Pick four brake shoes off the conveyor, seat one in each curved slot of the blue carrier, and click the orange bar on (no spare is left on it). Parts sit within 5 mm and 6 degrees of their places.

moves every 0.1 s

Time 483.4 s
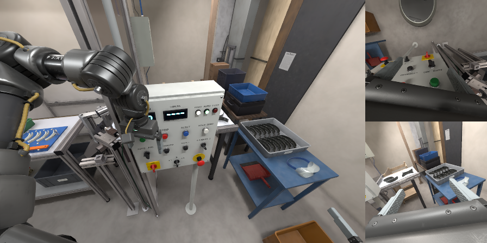C538 R635618279515514598599504484110e593628162 L465592323500600500402500522110e405517326 E512538

hold
E510499
E535496
E564494
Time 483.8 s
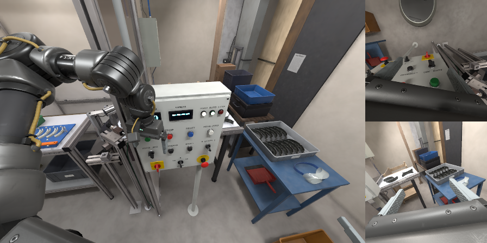C538 R639618269523514596597504477110e588628155 L473592326500600500404500529110e413517333 E517537

E580492
E574493
E549495
hold
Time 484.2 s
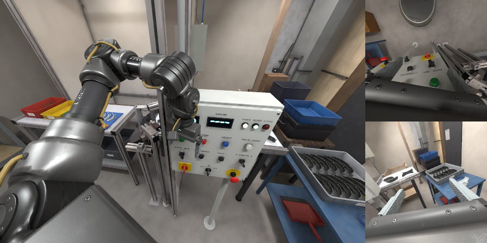C536 R646619227549514586586504450110e564629132 L502593329500600500417500555110e447518353 E533536

hold
hold
hold
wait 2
B499500500
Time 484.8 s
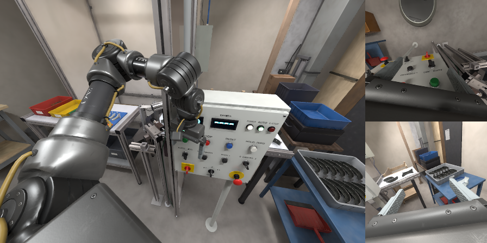C536 R646619225551514585586505448110e562629131 L504593329500600500418500557110e449518354 E534536

B492500500
B480500500
B467500500
B455500500
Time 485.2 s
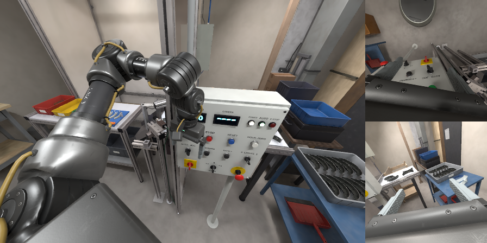C536 R645619224551515585586505448110e563629132 L504593329500600500418500557110e449518354 E534536

B446500500
B440500500
B437500500
B437500500
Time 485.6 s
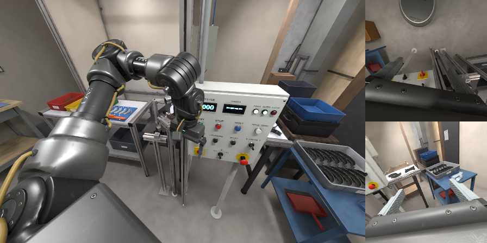C536 R646619225551514585586505448110e564629134 L504593329500600500418500557110e451518357 E534536

B441500499
B448500499
B456500500
B468500500
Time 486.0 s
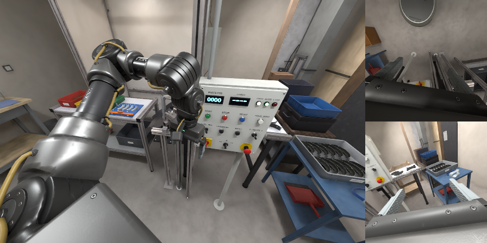C536 R646619225551514585586504448110e564629134 L504592329500600501418500557110e451518356 E534536

B481500500
hold
hold
hold
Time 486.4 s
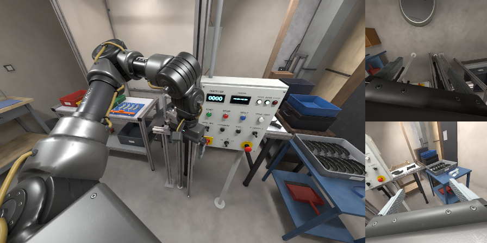C536 R645619225551514585586505448110e562629131 L504593329500600500418500557110e449518353 E534536

hold
hold
R497501498 L506505495498496496460e496503502
R498505500499501501500 L515512495495492491460e492508503
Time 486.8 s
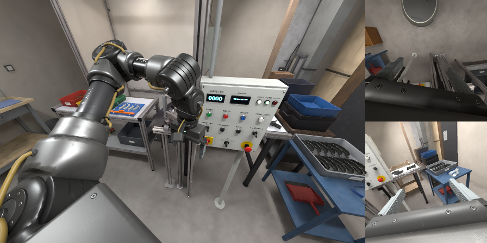C536 R645620225551514585585505448110e562629132 L506594328504600499416504554100e449518354 E534536

R498507502499501502500 L521516496492490489460e489519508
R497507502499501502500 L521515496491488488460
R496508501498501503500 L521513496492487488465
R496509500498501503500 L519511495492486488500
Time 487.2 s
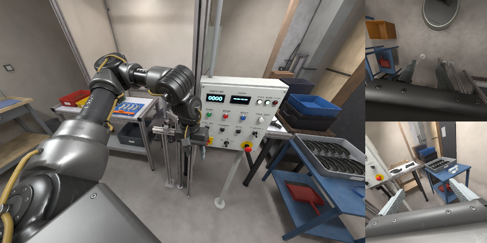C536 R644623225551518584584506447110e560629131 L515600326520597489410523537044e445527357 E534536

R495509499499501503500 L518509495492485489500
R495510499499501503500 L517508497492485489500
R495511500498501503500 L516507500492485490500
R495511501498501503500 L515507502491485490500
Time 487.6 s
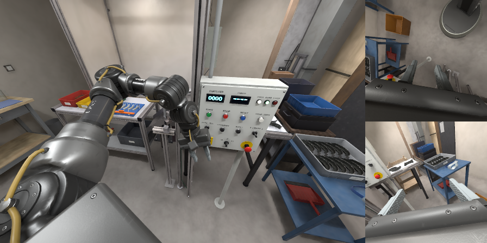C536 R642627225552521583583509446110e558630132 L521603325535592485409537517044e440536359 E534536

R494511500498501503500 L513506503491484491500
R494511500498501503500 L512505504491484492500
R494511499498501503500 L511504505492484492500
R494510499498502503500 L510504506492484493500
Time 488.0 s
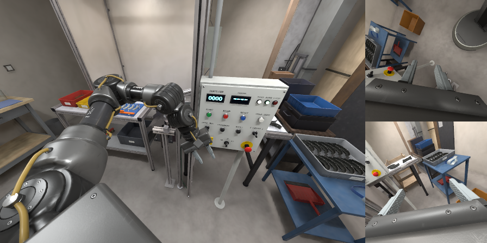C536 R640632225552526581582511444110e556630133 L527606327551585484414549488044e435544360 E534536

R494510499498502503500 L508503507492484493500
R493510500498501503500 L508503509492483493500
R493510499499501503500 L506503510492483494500
R493510499499501503500 L505503511491483494500
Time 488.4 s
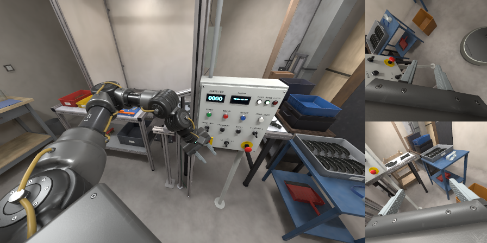C536 R637636224553530580580513442110e553631133 L530607331561578487424553462044e430550360 E534536

R494510499498501503500 L504503512492484494500e486509497
R494510499498501503500 L503503513492483495500
R493510498498502504500 L501503514492483495500
R493510498 L500503514492483495500
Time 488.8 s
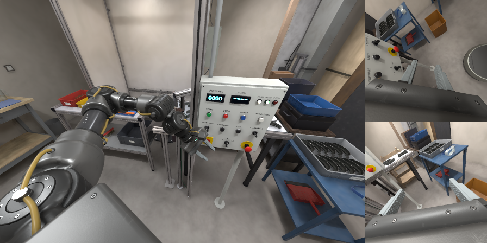C536 R634640224553535578578516440110e550631133 L530608336569572494440552439044e424553359 E534536

R492509499498501503500 L499503515492483495500
R492510499498501503500 L498503516492483495500
R493509498498501503500 L497503517492483495500
R493510498499501503500 L496504517492483496500
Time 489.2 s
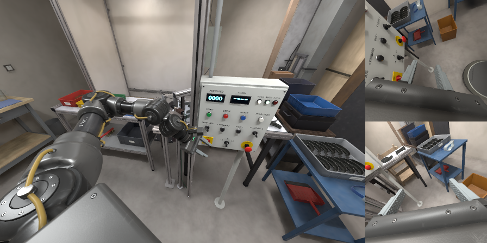C536 R631643223552538576577517438110e547631134 L530609343574567503461547421044e419558357 E534536

R492509498498501503500 L495504517492482496500
R492510498498501504500 L494504517492482496500
R492509498498501503500 L493504518492482496500
R492509498499501503500 L492504519492483496500
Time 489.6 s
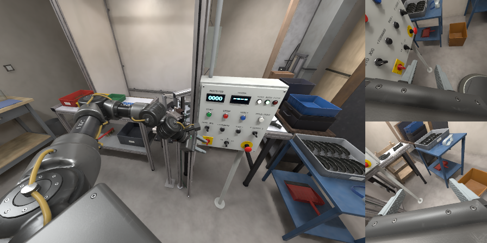C536 R628647223552542574575519437110e544630134 L527611350575564515485539409044e415561356 E534536

R492509498499501503500 L491504519492483496500
R492509498498501503500 L490504519493483496500
R492509498498501503500 L489504519493482496500
R491508498499501503500 L488504519493482496500
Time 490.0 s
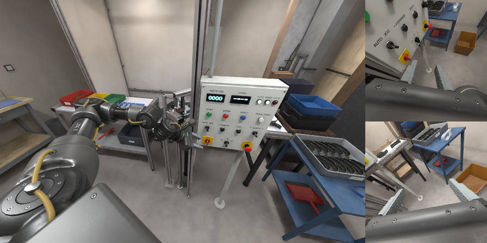C536 R625651222551546573573521435110e541630134 L523613358574562526510529405044e411563354 E534536

R491508498499501503500 L487504519493482496500e491498497
R491508498499501503500 L486504519493482496500e493499496
R492508498498501503500 L486503519493482496500e493500497
R492508498 L485504518493482496500e494502497
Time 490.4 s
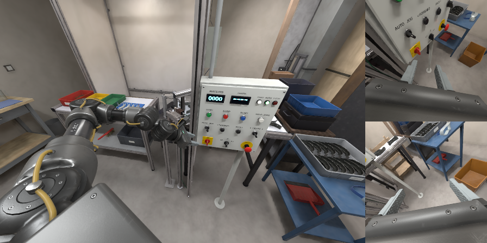C536 R621655221550550571571523434110e537630135 L517615366569561538535517408044e408563352 E534536

R492507499499501502500 L485503519494482495500e495500496
R492506499500501502500 L484502519494482495500
R493505499500500502500 L484500519495482495500
R494505500 L484500519495482496500
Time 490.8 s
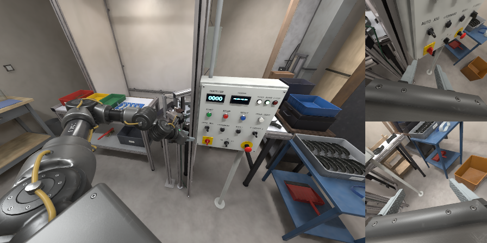C536 R618657221549551570570524433110e533629136 L511615374562560550559507419044e405563351 E534536

R495504501 L485497520495482496500
R496502502 L486494521496482496500
R497501502501499500500 L488492519498485498500
L491491515499489499500
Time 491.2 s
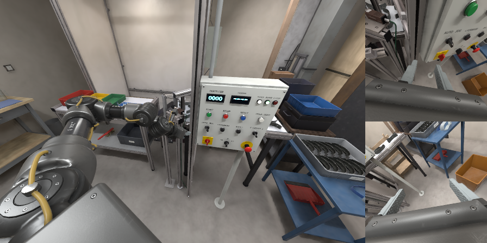C536 R616658222549551571571525434110e531629136 L505613382552560560576500435044e406561351 E534536

R500500500 L495494508500494500500
hold
hold
hold
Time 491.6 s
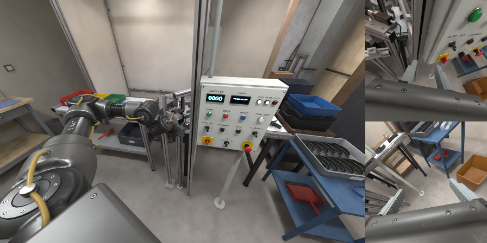C536 R616658222548551571571525434110e531629137 L504612384550560562578500437044e407559352 E534536

B500500505
B500500515
B500500526
R499499501 L498500500 B500500536
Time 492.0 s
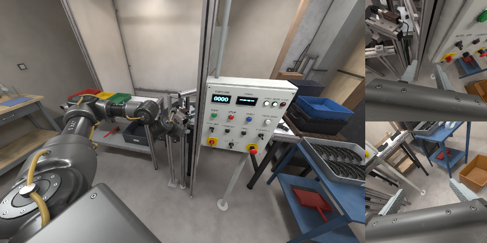C536 R616658222548551571571525434110e530629136 L504612383550560562578500437044e409559353 E534536

B500500545
L498500500 B500500554
R500500501 B500500562
B500500569
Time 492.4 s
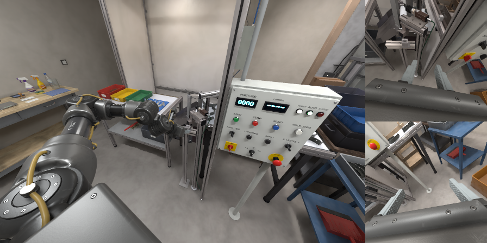C536 R616658222548551571571525434110e531629137 L504612383550560562578500437044e407560352 E534536

L499500500 B500500573
L499500500500499500500 B500500577
B500500579
B500500580
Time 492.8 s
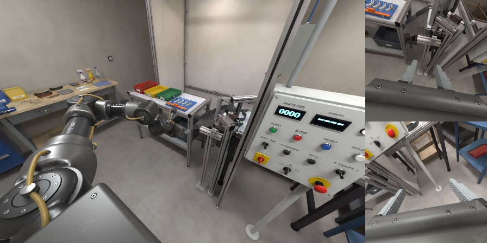C536 R616658222548551571571525434110e529630136 L504612384549560562578500438044e411559354 E534536

B500500579
B500500579
B500500575
B500500570
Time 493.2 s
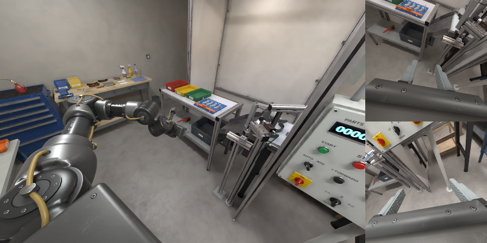C536 R616658222548551571571525434110e532630137 L504612384549560562578500438044e407559352 E534536

B500500564
B500500557
B500500549
B500500539
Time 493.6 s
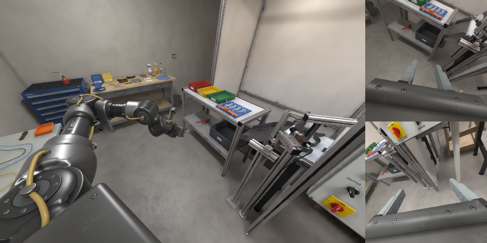C536 R616658222549551571571525434110e532630137 L504612384550560562578500438044e407559352 E534536

R500500499 L501500500 B500500529
L502500500 B500500520
B500500510
R501501499 L502499499500501500500 B503500505
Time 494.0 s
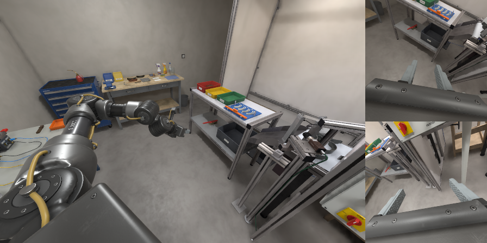C536 R616658222549551571571525434110e531629137 L504612384550560562578500438044e408559352 E534536

B508500510
R501500500 L501501501 B515500520
L500502503 B523501529
R501500503500500500500 B530501538
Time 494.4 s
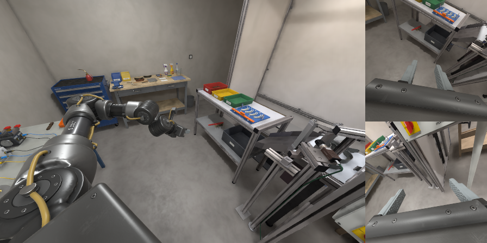C536 R616658222549550572571525434110e532629137 L505611384550560562578500437044e408560353 E534536

L500502503 B535501545
R500501502 B541502553
L499500500 B547503562
B552503567
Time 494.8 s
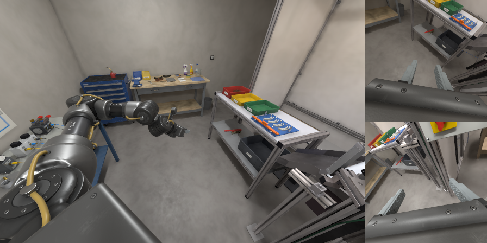C536 R616658222549550572571525434110e528629134 L504611384550560562578500437044e409560353 E534536

L499501502 B555504570
R500500502 L500501502499499500500 B558504575
R500499502 B560504578
L499500500500500500500 B563505580
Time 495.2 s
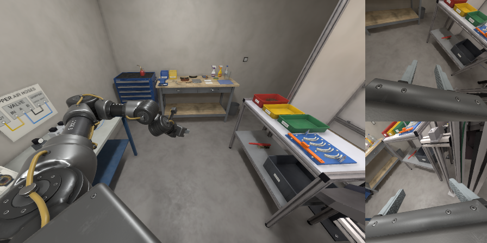C536 R616658222548550572571525434110e526630133 L504611384549561562578500438044e410559352 E534536

B564505583
B562505579
B563505580
B560505577
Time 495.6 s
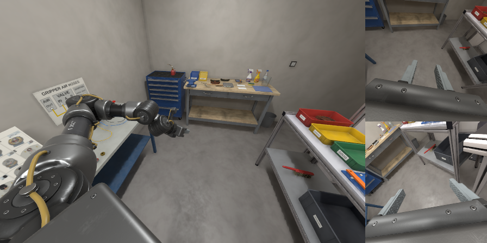C536 R616658222548550572571525434110e531629137 L504612383550561562578500438044e406559352 E534536

B559504575
B555504569
B551504565
B545503559
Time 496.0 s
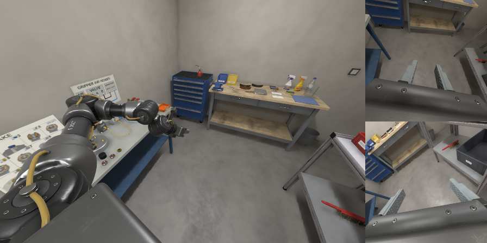C536 R616658222548550572571525434110e528629133 L504612383550561562578500438044e408559352 E534536

B540503551
L499499498 B535502544
B529502536
R500500498 L501499499 B522501527
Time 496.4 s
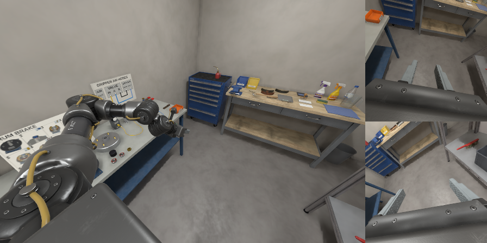C536 R616658222548550571571525434110e530629135 L504612383550561562578500438044e408559352 E534536

B515501519
B508501510
R499499497 L500498498 B502501503
B501501498
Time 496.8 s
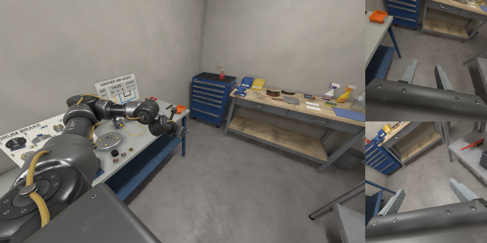C536 R616658221549550571571525434110e532629136 L504612384550561562578500438044e407559352 E534536

B503501493
L501501500 B506501487
B508501480
R501501502 B510501474
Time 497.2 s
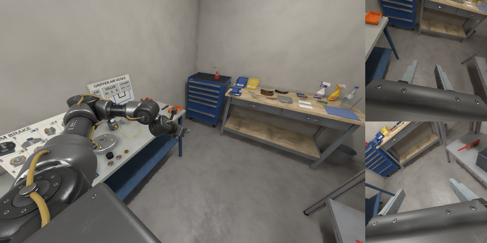C536 R616658221549550571571525434110e532629136 L505612383550561562578500438044e406559351 E534536

L502500500 B511501469
R500500498 B513501464
B515500458
B517500452
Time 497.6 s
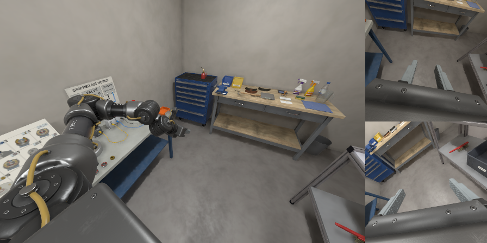C536 R616658222549550572571525434110e532629137 L505611384550560562578500438044e408559353 E534536

B519500448
B521500443
L501500500500501500500 B523499436
B524499431
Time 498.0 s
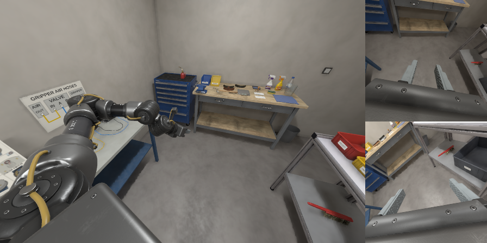C536 R616658221549550572571525434110e532629136 L505612383550561562578500437044e408560352 E534536

R501501499 L502500500 B525499429
B526498425
R500500499500501500500 B528498420
B529497418
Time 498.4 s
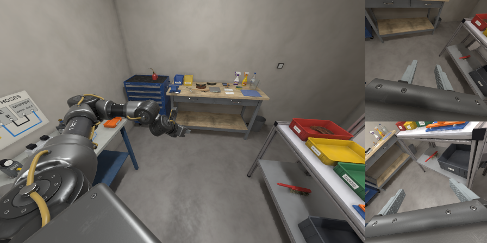C536 R616658221549550571571525434110e532629136 L505612384550561562578500437044e404560349 E534536

L501500500 B530497416
B531497414
B533497414
B533496412
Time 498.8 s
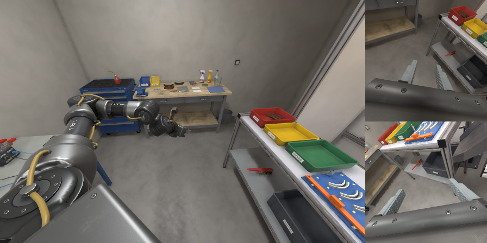C536 R616658221549550571570525434110e532629136 L505612383550561562578500437044e403560348 E534536

B534496410
B534496412
B534496413
B535496410
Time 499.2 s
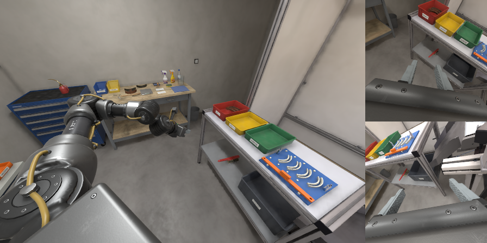C536 R616658221549550571570525434110e531629136 L505612383550561562578500437044e408560352 E534536

B535496412
B535496412
B534496414
B534496416
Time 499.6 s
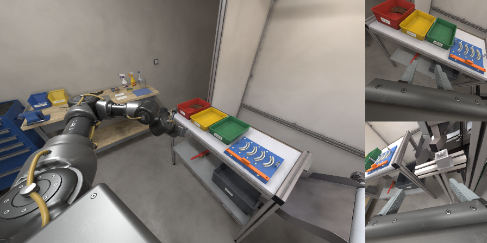C536 R616658221549550571570525434110e530629136 L505612383550561561578500437044e408560352 E534536

B535496416
B534496417
B533496419
B533496420
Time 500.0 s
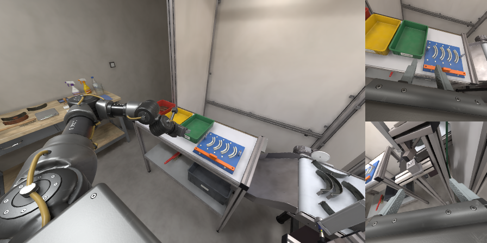C536 R616658221549550571570525434110e531629136 L505612383550561562578500437044e408560352 E534536

B532496424
B531496425
B529497427
B528497430
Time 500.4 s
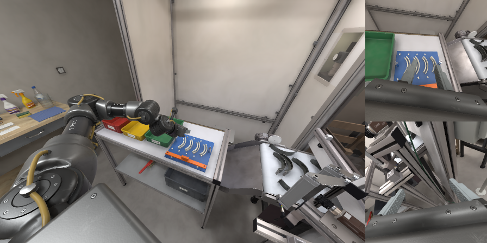C536 R616658221549550571570525434110e532629136 L505612383550561562578500437044e403560349 E534536

B528497433
R500500500 B527497436
B525497440
B523497444
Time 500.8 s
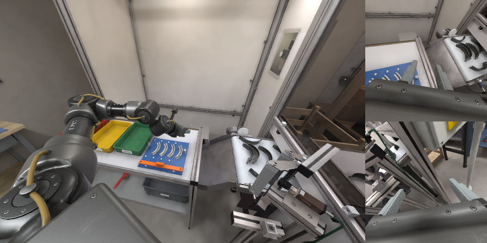C536 R616658221549550571570525434110e532629136 L505612383550561562578500437044e404559349 E534536

L499499499 B522498448
B521498453
B519498456
B517498460
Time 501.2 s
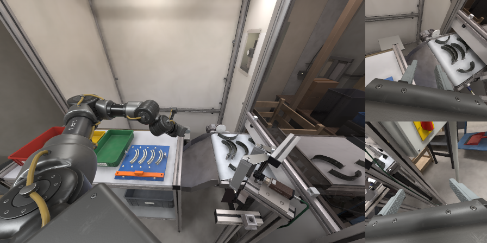C536 R616658221549550571570525434110e531629136 L505612383550561562578500437044e405560350 E534536

R500500500 B515498464
L499499499 B514498469
B512498473
B510499477
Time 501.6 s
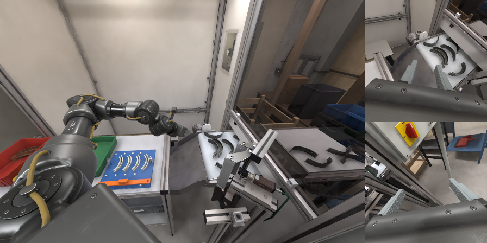C536 R616658221549550571570525434110e531629137 L505612383550561562578500437044e406559351 E534536

R500500500500499500500 L499500500 B508499482
B506499484
R500499501 L498500499500499500500 B504499488
B502499492
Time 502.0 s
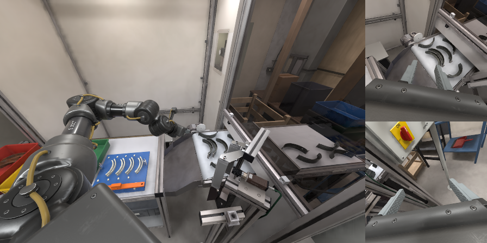C536 R616658222548550572571525434110e531629136 L504612383550561562578500437044e407559352 E534536

hold
R499500499
hold
hold
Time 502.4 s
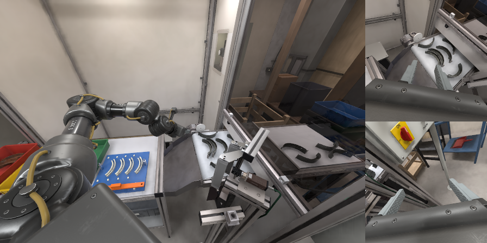C536 R616658222549550572571525434110e532629137 L504612383550561562578500438044e408559352 E534536

hold
hold
hold
hold
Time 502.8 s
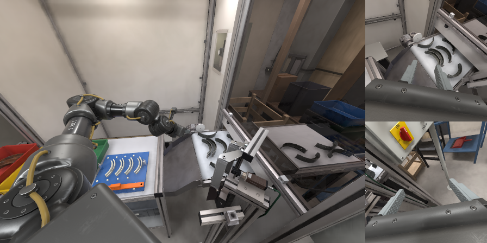C536 R616658222548550572571525434110e531629136 L504612383550561562578500438044e408559352 E534536

L506505498500506500484 B500500500
L513510495500512501500
L518514494499517501500
L520514494499519501500
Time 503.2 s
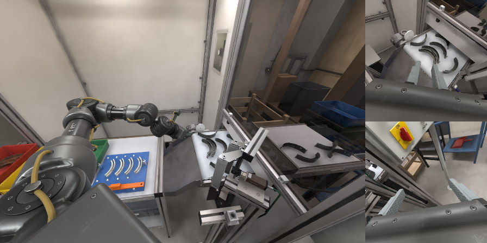C536 R616658222548550572571525434110e531629136 L510616382559562552566500425028e406562352 E534536

L521515493500519500500
L520514492500519500500
L520515491500520500500
L520516492500520500500
